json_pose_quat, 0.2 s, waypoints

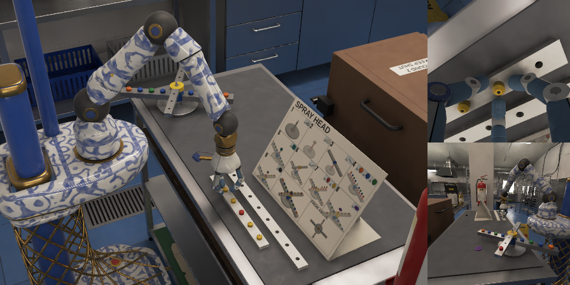R 385 -274 36, 0 0 -100, 88 47 0, 27, tips 0 -22 146, 18 11 146, -18 10 146. Base. Camera -191 -1420 1206, 34 72 -61, 91 -43 0
{"arm": {"position": [0.385, -0.274, 0.036], "rotation": [0.002, 0.516, 0.856, 0.001], "gripper": 0.027, "thumb": [0.000, -0.022, 0.146], "index": [0.018, 0.011, 0.146], "middle": [-0.018, 0.010, 0.146]}, "base": [0.000, 0.000, 0.000]}

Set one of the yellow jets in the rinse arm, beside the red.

{"arm": {"gripper": 0.016, "thumb": [0.000, -0.016, 0.146], "index": [0.013, 0.008, 0.147], "middle": [-0.013, 0.008, 0.146]}}
